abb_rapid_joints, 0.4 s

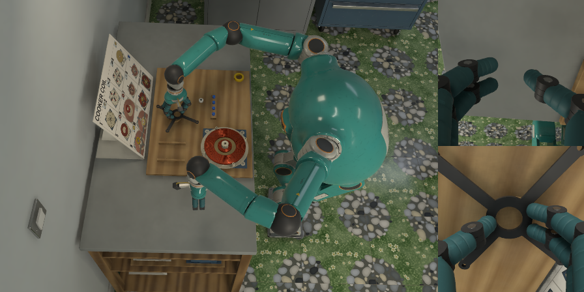R joints 118 37 -82 66 98 -87 29, 604 -41 69, 0 1 -100, 90 43 0, 30, tips 0 -24 145, 12 23 147, -12 24 146. L joints 132 97 -100 106 -72 87 -49, 472 369 145, -1 0 -100, 12 -99 0, 26, tips 0 22 145, 12 -21 146, -12 -21 146. Torso joints 381. Base. Camera 410 985 1552, 0 -51 -86, -100 -8 4
T_ROB_R: MoveAbsJ [118.4,37.1,-81.6,66.2,98.1,-86.8,29.1], vmax, fine, tool0;
T_ROB_R: g_MoveTo 30.2;
T_ROB_R: Set_thumb [0.0,-23.7,144.7];
T_ROB_R: Set_index [11.5,23.5,146.5];
T_ROB_R: Set_middle [-11.5,23.8,146.0];
T_ROB_L: MoveAbsJ [132.2,96.9,-99.9,106.4,-72.2,86.8,-48.5], vmax, fine, tool0;
T_ROB_L: g_MoveTo 25.5;
T_ROB_L: Set_thumb [0.0,21.7,145.3];
T_ROB_L: Set_index [11.5,-21.0,146.5];
T_ROB_L: Set_middle [-11.5,-20.8,146.3];
Set_torso [381.4];
Set_base [0.0,0.0,0.0];

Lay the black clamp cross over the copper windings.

T_ROB_R: MoveAbsJ [121.3,38.0,-79.9,85.9,99.4,-87.2,30.8], vmax, fine, tool0;
T_ROB_R: g_MoveTo 15.5;
T_ROB_R: Set_thumb [0.0,-16.2,142.5];
T_ROB_R: Set_index [11.5,17.2,145.0];
T_ROB_R: Set_middle [-11.5,18.5,145.0];
T_ROB_L: MoveAbsJ [132.4,96.9,-99.8,106.3,-72.2,87.0,-48.6], vmax, fine, tool0;
T_ROB_L: g_MoveTo 25.3;
T_ROB_L: Set_thumb [0.0,21.8,145.3];
T_ROB_L: Set_index [11.5,-20.7,146.4];
T_ROB_L: Set_middle [-11.5,-20.8,146.2];
Set_torso [380.4];
